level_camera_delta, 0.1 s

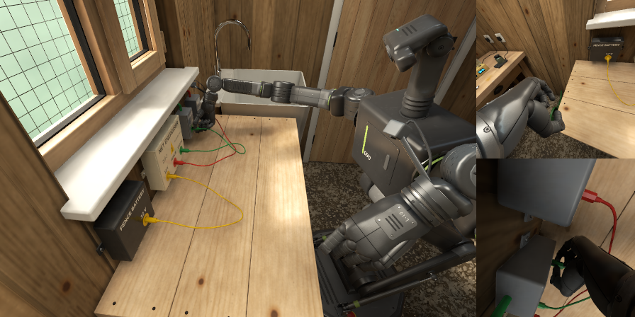R -198 571 924, -47 42 -78, 12 90 41, 1, tips 15 36 105, 18 58 108, 7 45 62, -10 43 56, -22 42 51. L 167 378 247, -21 93 32, 84 0 54, 13, tips 17 -27 107, 17 -66 107, 7 -43 74, -10 -40 66, -22 -39 59. Base. Camera 641, 0 62 79, 100 1 0

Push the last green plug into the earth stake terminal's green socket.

R502499499500500501499t500499500i500499500m500500500r500500500l500500500 L499501500500500500501t500500500i500500500m500499499r500500499l500500500 B500500500
